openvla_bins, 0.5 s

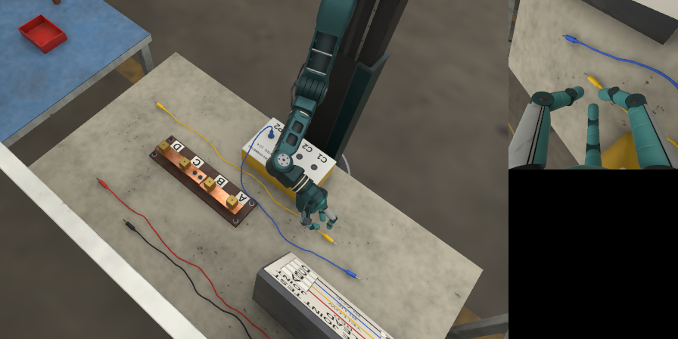R 207 163 1226, 38 71 60, -69 -21 69, 24, tips 0 -25 152, 15 9 152, -15 9 152. Base. Camera 1228, 4 -46 -89

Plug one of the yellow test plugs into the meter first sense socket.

126 131 136 129 136 131 41 128 128 128 128 128 128 128 128 128 128 128 128
